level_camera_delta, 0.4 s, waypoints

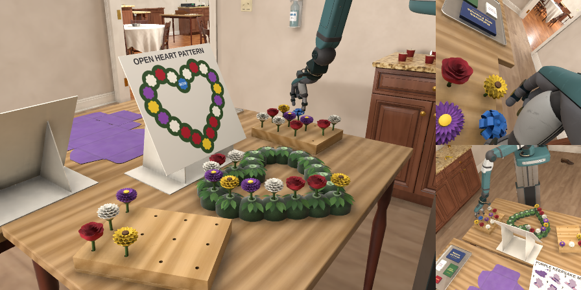R 307 400 1387, 0 100 0, -32 0 95, 37, tips 15 10 125, 15 82 125, 6 44 75. Camera 506, 0 38 93, 100 1 0

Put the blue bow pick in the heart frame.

R501521501500500500492t500505500i500493500m500500500
